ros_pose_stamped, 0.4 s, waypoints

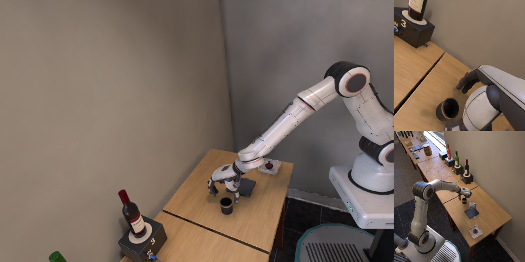R 695 30 101, 0 -1 -100, 89 -46 0, 92, tips 21 9 177, 34 123 178, 9 123 178, -14 57 94, -31 55 84. Base. Camera 616 761 880, 18 -86 -48, -98 -12 -16
pose: {position: {x: 0.6946, y: 0.0303, z: 0.1012}, orientation: {x: 0.854, y: 0.521, z: -0.005, w: 0.004}}
gripper: {position: 0.0924}
thumb: {thumb_x: 0.0212, thumb_y: 0.0093, thumb_z: 0.1769}
index: {index_x: 0.0335, index_y: 0.1231, index_z: 0.1783}
middle: {middle_x: 0.0086, middle_y: 0.1229, middle_z: 0.1782}
ring: {ring_x: -0.0140, ring_y: 0.0568, ring_z: 0.0940}
little: {little_x: -0.0307, little_y: 0.0553, little_z: 0.0843}
base: {forward: 0.0000, left: 0.0000, turn_left: 0.000}

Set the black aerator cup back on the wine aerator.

pose: {position: {x: 0.6942, y: 0.0301, z: 0.0957}, orientation: {x: 0.854, y: 0.520, z: -0.003, w: 0.003}}
gripper: {position: 0.0925}
thumb: {thumb_x: 0.0212, thumb_y: 0.0103, thumb_z: 0.1769}
index: {index_x: 0.0335, index_y: 0.1222, index_z: 0.1783}
middle: {middle_x: 0.0086, middle_y: 0.1215, middle_z: 0.1782}
ring: {ring_x: -0.0142, ring_y: 0.0575, ring_z: 0.0931}
little: {little_x: -0.0303, little_y: 0.0552, little_z: 0.0843}
base: {forward: 0.0004, left: -0.0001, turn_left: 0.000}
